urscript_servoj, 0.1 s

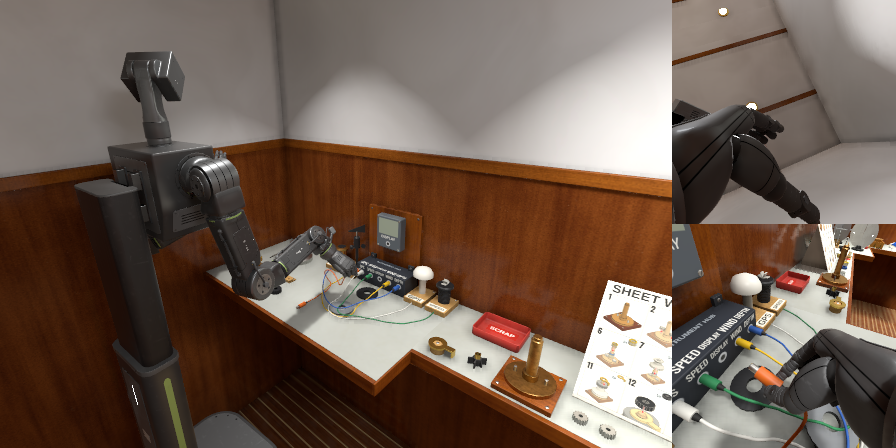R joints 5 6 -6 97 -32 -79 111, 517 -297 104, 53 4 -84, -4 -100 -8, 2, tips 18 29 104, 14 50 106, 6 37 53, -9 36 47, -18 35 43. L joints -22 13 -10 135 12 47 -87, 353 202 487, 52 50 69, 6 79 -61, 81, tips 13 10 103, 18 -89 104, 3 -90 105, -11 -90 102, -24 -88 86. Torso joints 917. Base. Camera -415 -1002 731, 72 60 -35, 63 -78 -3
servoj([0.0866, 0.1085, -0.1106, 1.6948, -0.5507, -1.3873, 1.9437]) # right
rq_move(248) # right
set_thumb([0.018, 0.029, 0.104]) # right
set_index([0.014, 0.050, 0.106]) # right
set_middle([0.006, 0.037, 0.053]) # right
set_ring([-0.009, 0.036, 0.047]) # right
set_little([-0.018, 0.035, 0.043]) # right
servoj([-0.3826, 0.2296, -0.1767, 2.3479, 0.2071, 0.8288, -1.5184]) # left
rq_move(0) # left
set_thumb([0.013, 0.010, 0.103]) # left
set_index([0.018, -0.089, 0.104]) # left
set_middle([0.003, -0.090, 0.105]) # left
set_ring([-0.011, -0.090, 0.102]) # left
set_little([-0.024, -0.088, 0.086]) # left
set_torso([0.917])
set_base([0.000, 0.000, 0.0000])

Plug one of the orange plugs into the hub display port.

servoj([0.1914, 0.1294, -0.0807, 1.4303, -0.5463, -1.2364, 2.0073]) # right
rq_move(253) # right
set_thumb([0.016, 0.047, 0.097]) # right
set_index([0.017, 0.029, 0.098]) # right
set_middle([0.006, 0.038, 0.053]) # right
set_ring([-0.009, 0.037, 0.047]) # right
set_little([-0.018, 0.034, 0.043]) # right
servoj([-0.3816, 0.2299, -0.1769, 2.3471, 0.2068, 0.8293, -1.5182]) # left
set_base([0.000, 0.000, 0.0003])
